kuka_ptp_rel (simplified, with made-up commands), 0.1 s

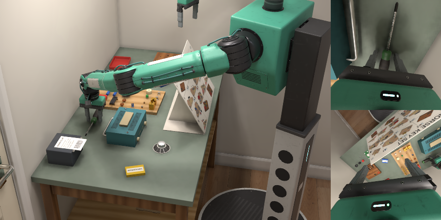R joints 102 33 -84 112 104 -97 81, 493 -89 419, 0 0 -100, 0 100 0, 110. L joints 70 33 -98 53 87 -65 -45, 719 341 18, 0 0 -100, 92 39 0, 48. Torso joints 764. Base. Camera -583 1591 1245, 49 -68 -55, -81 -58 0

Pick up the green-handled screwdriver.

L: PTP_REL {A1 -0.08, A2 -0.03, A3 0.02, A4 -0.04, A5 -0.03, A6 0.05, A7 0.00}
